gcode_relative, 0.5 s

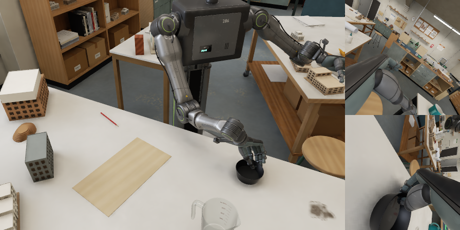R 673 -32 23, 54 18 -82, -55 81 -19, 0, tips 18 49 147, 25 64 149, 5 63 149, -15 60 145, -33 61 130. L 578 509 325, 93 -10 -35, -12 -99 -3, 114, tips 18 13 147, 25 -124 148, 5 -124 149, -15 -125 145, -33 -123 122. Camera 1328 -677 941, -74 28 -61, 34 94 2

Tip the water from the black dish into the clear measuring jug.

T1 G91 G1 X4.8 Y-3.1 Z55.3 A0.0 B0.1 C-2.3 S0.0
T1 M100 (index) -0.4 -1.2 -0.2
T1 M100 (ring) 0.4 -2.0 -0.8
